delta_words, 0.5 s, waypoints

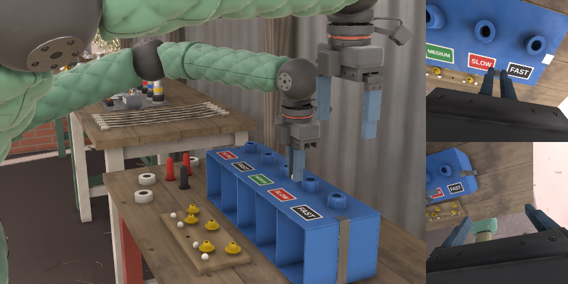R 205 212 793, 0 100 0, 37 0 -93, 110. L 170 398 1053, -1 100 0, 38 0 -93, 14. Base. Camera 611, -1 29 96, 100 2 0

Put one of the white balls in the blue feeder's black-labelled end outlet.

L right 80 up 12 near 35 tipright 1 close 6
